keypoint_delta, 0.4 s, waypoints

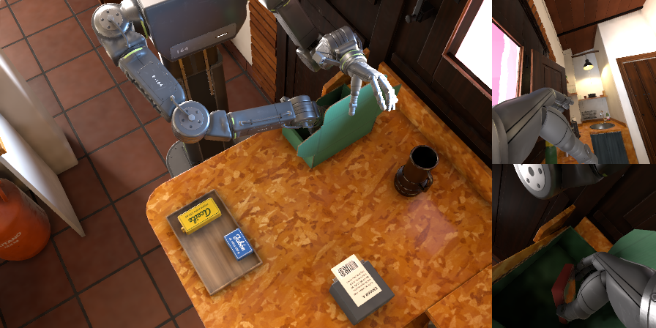R 170 1225 765, 0 100 0, 84 0 55, 50, tips 12 7 104, 18 71 105, 4 68 106, -10 63 101, -23 65 92. L 236 911 612, 0 44 -90, -58 73 36, 81, tips 13 10 103, 18 -89 104, 3 -90 105, -11 -90 102, -24 -88 86. Base. Camera 1307, -4 89 46, 100 5 0

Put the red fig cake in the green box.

R487524520534497475509497459t501514499i499488499m500499500r500500500l500500500 L500500500500500500499500500
